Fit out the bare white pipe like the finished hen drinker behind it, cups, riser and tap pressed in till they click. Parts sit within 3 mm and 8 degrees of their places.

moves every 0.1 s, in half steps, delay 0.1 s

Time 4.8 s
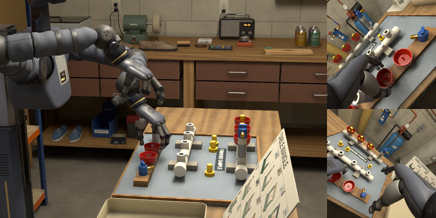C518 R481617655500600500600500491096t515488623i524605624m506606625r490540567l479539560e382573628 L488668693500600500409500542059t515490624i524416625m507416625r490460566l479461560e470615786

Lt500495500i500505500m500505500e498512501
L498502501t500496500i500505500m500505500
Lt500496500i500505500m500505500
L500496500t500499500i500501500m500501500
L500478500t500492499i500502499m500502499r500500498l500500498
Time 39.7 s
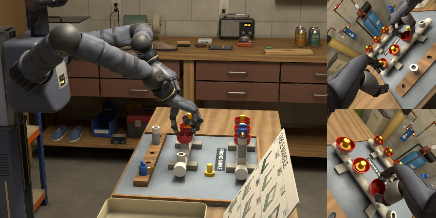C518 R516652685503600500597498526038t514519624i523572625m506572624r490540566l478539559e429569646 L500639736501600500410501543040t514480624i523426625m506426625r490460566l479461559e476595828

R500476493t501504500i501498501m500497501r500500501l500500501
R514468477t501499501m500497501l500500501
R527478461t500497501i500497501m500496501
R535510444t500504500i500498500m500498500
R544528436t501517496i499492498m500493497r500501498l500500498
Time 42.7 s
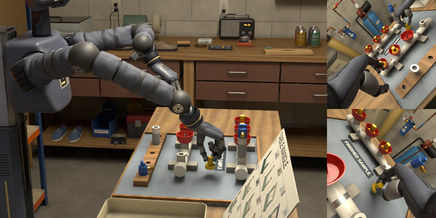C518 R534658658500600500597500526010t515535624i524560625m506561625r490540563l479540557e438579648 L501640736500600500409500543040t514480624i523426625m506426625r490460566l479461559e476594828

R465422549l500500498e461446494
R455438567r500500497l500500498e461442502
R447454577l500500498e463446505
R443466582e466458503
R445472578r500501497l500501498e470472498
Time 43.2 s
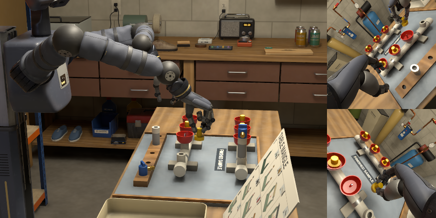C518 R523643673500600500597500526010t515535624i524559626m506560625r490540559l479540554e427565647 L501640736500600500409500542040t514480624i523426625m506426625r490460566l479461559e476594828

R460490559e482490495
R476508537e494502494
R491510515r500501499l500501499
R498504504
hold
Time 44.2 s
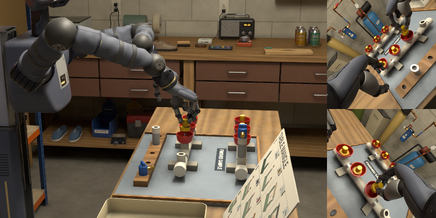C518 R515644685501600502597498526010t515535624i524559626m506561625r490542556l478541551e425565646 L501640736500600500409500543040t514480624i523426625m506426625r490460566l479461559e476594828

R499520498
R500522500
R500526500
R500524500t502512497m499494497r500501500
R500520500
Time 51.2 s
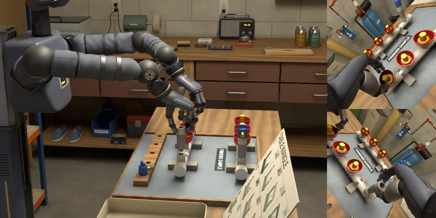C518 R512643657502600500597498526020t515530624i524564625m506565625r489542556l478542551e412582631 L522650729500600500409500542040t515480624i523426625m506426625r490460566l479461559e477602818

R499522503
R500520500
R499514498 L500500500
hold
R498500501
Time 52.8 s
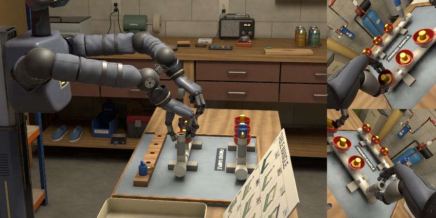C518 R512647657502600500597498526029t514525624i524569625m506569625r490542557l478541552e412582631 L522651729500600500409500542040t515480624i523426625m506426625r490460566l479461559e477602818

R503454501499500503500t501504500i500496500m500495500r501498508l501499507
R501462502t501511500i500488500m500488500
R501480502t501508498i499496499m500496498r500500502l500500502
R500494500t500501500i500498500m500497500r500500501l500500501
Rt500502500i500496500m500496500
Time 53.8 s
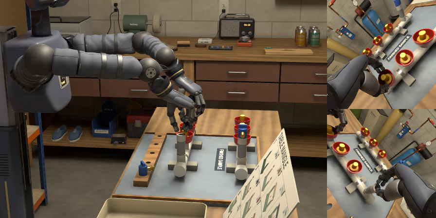C518 R512640657501600500597499526009t515534624i524558625m506558625r490540566l478539560e412580632 L522651729500600500409500542040t515480624i523426625m506426625r490460566l479461559e477602818

R500508500t501508497i499496498m500496498r500500499l500500499 L500510500
R500512500t501514494i498493497m499493497r500500497l500501498 L500514500
R500516500t499497501i500502501m500502501r500500501l500500501 L498516501m501499501
R500520500t499493503l500500501
R500524500r500500502
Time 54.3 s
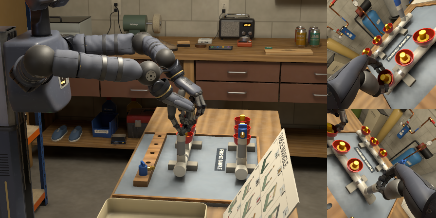C518 R512643658501600500597499526000t515541623i523554624m506554624r490540565l479539559e413581631 L522652729501600499409501542039t515480624i523426625m506426624r490460566l479461559e477603818

R499536498499500503500t500495502i501505502 Lm500499501
R500544496t500494502m500504502 Lt501501500m500499501
R498544497t501493502i502508503m501505503
Ri503510503m501507503 Lm500499502
Rt501493502i503511504m501508504 Lt500502501i501502500
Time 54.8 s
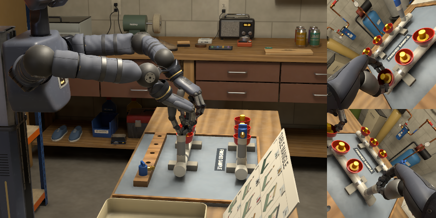C518 R512643658503600500597497526000t515540623i523551623m506553623r490540566l478539560e413581631 L522652729502600499409502542042t515481625i524425626m506425625r490460566l479461559e477603818

Rt501492502i503513504 Lm500500502
R496536498t501491502i503514504m501509504 L503512498t500501500i500502500
R498506497t501490502i503515505m501510505 L503494498t500499500i500502500
R492476495t501485502i503521505m500515505 L503474498
R473468491499498503500t501481502i503522503m500517503 L503472498i500499500
R446476487500494500500t500493500i499503499m500507500 Li500499500m500501499
R426502481500492500500t499502499i498494498m500498498
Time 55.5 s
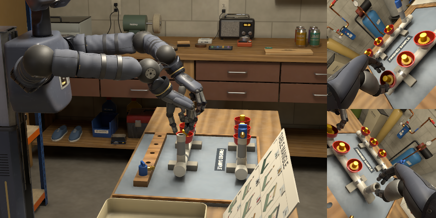C518 R507639656500600500596500528032t516524625i526573627m507570627r490540566l478539560e407582629 L523648729500600500409500542040t515481625i524426626m506425626r490460566l479461559e477601818

R418522476500494500500t499506499i498491498m500493498
R418532476501494502500i499494499
R419536478501492502500t500502500
R432546482500492500500
R446556487498492501500
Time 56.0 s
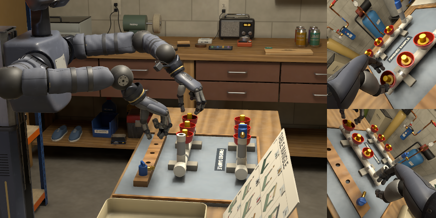C518 R488646651501600500594499533018t515530624i524563625m507564625r490540566l478539560e386601622 L522648729500600500409500542040t515481625i524426626m506426626r490460566l479461559e477601818

R469554492
R488542496
R499524498
hold
hold
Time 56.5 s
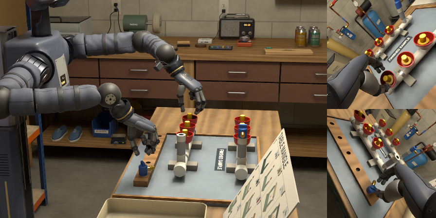C518 R482656649500600500593500536018t515530624i523563625m507564625r490540566l478539560e382608622 L522648729500600500409500542040t515481625i524426626m506426626r490460566l479461559e477601818

hold
R498514501500498500500
R499528503
R499534503
R500532500t500504500i500496500m500495500
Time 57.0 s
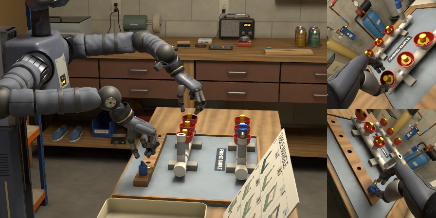C518 R482660649500600500593500537018t515530624i523563625m507564625r490540566l478539560e382608622 L522648729500600500409500542040t515481625i524426626m506426626r490460566l479461559e477601818

R500524500t500505500i500495500
R500512500i500495500m500495500
R500506500t500505500i500494500m500494500
Rt500505500i500495500m500495500
Ri500494500m500494500
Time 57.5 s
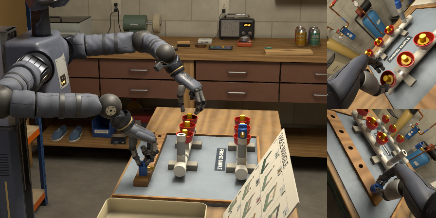C518 R482665649500600500593500537005t515536625i524556626m507556626r490540566l478539560e383607622 L522648729500600500409500542040t515481625i524426626m506426626r490460566l479461559e477601818

R500496500t500504499i500498499m500498499
R498478501t501512495i499495497m499495496r500500498l501500498
R500458500500502500500t502520492i498492496m499492495r500500497
R503448501500514500500t502521491i498491496m499491495l501500497
R507448503502528499500t502519492i498490496r500500497
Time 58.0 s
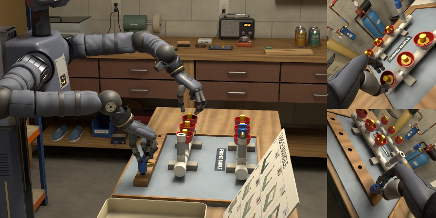C518 R482659649500600500594500535003t515537624i524555625m506556625r490540564l479539558e382608622 L522648729500600500409500542040t515481625i524426626m506426626r490460566l479461559e477601818

R512454507500534500500t502519493m499490495r500500497l501500498
R518462505500536500500i497490496l500500498
R515474505500536500500r500500497l500500498
R509486503500536500500
R509490503500536500500r499500497l500501498
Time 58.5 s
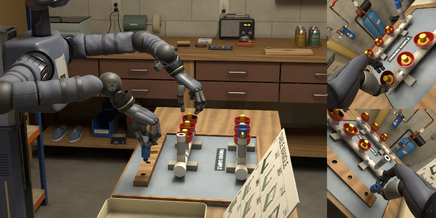C518 R485649650500600500600500504003t515538624i523555625m506555625r491540560l479539555e385603622 L522648729500600500409500542040t515481625i524426626m506426626r490460566l479461559e477601818

R511488502500536500500e523474502
R516482506500536500500
R519480507500536500500r500501499l500501498
R523476507500536500500
R522478508500536500500
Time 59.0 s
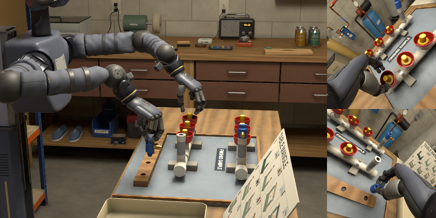C518 R489645651500600500596500472003t515538624i523555625m506555625r490541557l478541552e393592624 L522648729500600500409500542040t515481625i524426626m506426626r490460566l479461559e477601818

R522476508500536500500r500501499l500501499
R520476506500536500500
R520478506500536500500
R522478508500536500500r500502499
R522476508500536500500
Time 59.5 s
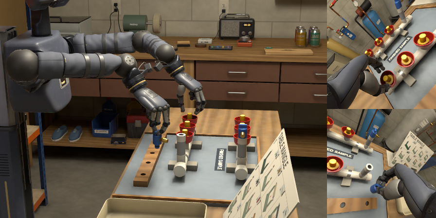C518 R495638653500600500579500439003t515538624i523555625m506555625r490542556l478542551e405579629 L522648729500600500409500542040t515481625i524426626m506426626r490460566l479461559e477601818

R523476507500534500500
R522478508500534500500
R520478506500536500500
R520476506500536500500
R522476505500536500500
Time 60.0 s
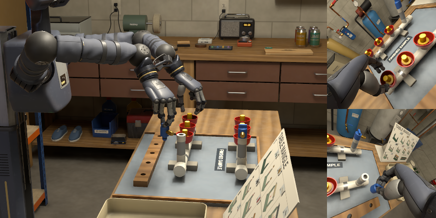C518 R501633654500600500558500418003t515538624i523555625m506555625r490543556l478542551e416569638 L522648729500600500409500542040t515481625i524426626m506426626r490460566l479461559e477601818

R522476505500536500500e543482534
R520478506500536500500
R522478508500534500500
R522478508500534500500
R522476508500536500500
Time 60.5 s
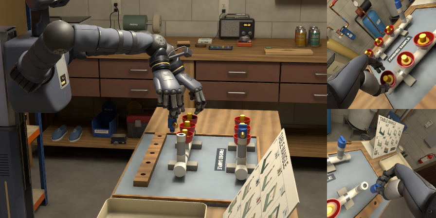C518 R507627656500600500529500404003t515538624i523555625m506555625r490543556l478542551e427565648 L522648729500600500409500542040t515481625i524426626m506426626r490460566l479461559e477601818

R520478506500536500500
R517482504500536500500
R511490502500534500500
R509502503500532500500
R508510502500528500500e531520516
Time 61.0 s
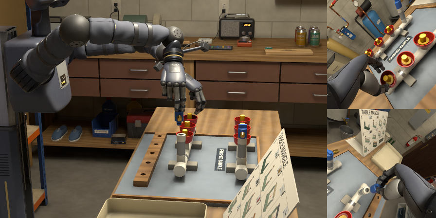C518 R511623657500600500496500400003t515538624i523555625m506555625r490543556l478542551e437563657 L522648729500600500409500542040t515481625i524426626m506426626r490460566l479461559e477601818

R506510501498516501500e519520504
hold
R498500501500500500500
hold
R498500501 L498500501
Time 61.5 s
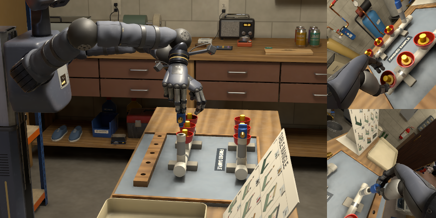C518 R512624657500600500486500401003t515538624i523555625m506555625r490543556l478542551e439566658 L522648729500600500409500542040t515481625i524426626m506426626r490460566l479461559e477601818

R501510497 L498504501
R501522497497500499500 L500510500
R499526498 L500512500
R500522500 L500512500
R500520500499500498500 L498508501
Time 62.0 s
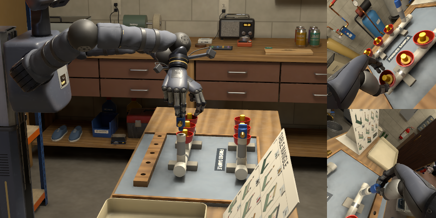C518 R512629657500600499486499401003t515538624i523555625m506555625r490543556l478542551e440568657 L522650729500600500409500542040t515481625i524426626m506426626r490460566l479461559e477603818

R498522501 L498506501
R498522501
R500522500
R500514500
hold
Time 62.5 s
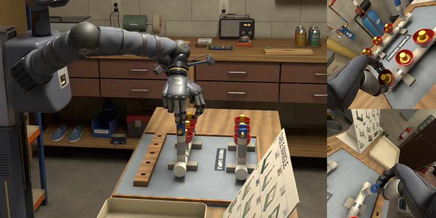C518 R512635657501600498486498401003t515538624i523555625m506555625r490543556l478542551e441569657 L522651729500600500409500542040t515481625i524426626m506426626r490460566l479461559e477603818

hold
R500504500t503523491i498488496m499489495 L500504500e501496497
R500508500t504531484i497484493m499485492 L500510500e500500500
R500516500t504532483i497483492m499484491 L500514500e500502500
R500524500t504533483i496483492 L500516500m500499500
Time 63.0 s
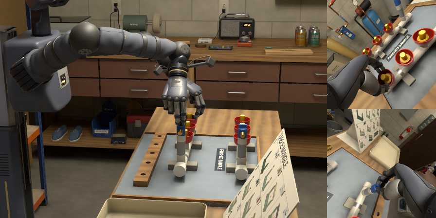C518 R512635657502600498486498401002t515538624i525555625m508555625r490543556l478542551e441570657 L522652729501600499409501542040t515481625i524425626m506426625r490460566l479461559e477603818

R502534499m497484491 L500516500
R501540497 Li499501500
R497540499
Lt500501499
hold
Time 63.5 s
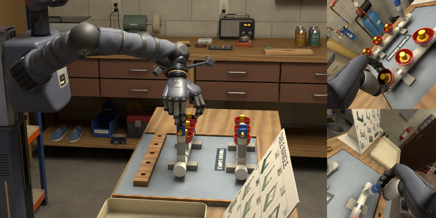C518 R512635657504600497486498401002t513538623i521556625m504555624r490543556l478542551e441570657 L522652729501600499410502543041t515480624i524424626m506425624r490460566l479461559e477603818

Li500502499m500501501
R496538498t504525489i499485494m501487494 L503512498t499501500i500503499
R496520498t501509497i500495498m501496498 L502492499t500496500
R496504498t500499500i500501500m500501500 L501468502t500493499i500505499m500502500r500500499l500500499
R497498499t499498500i499502500m498502500 L499444513t500498500i500499500m500498500
R497496499t499497500i499504500m499503500 L490434528t500511501i500490501m500490500l501500500
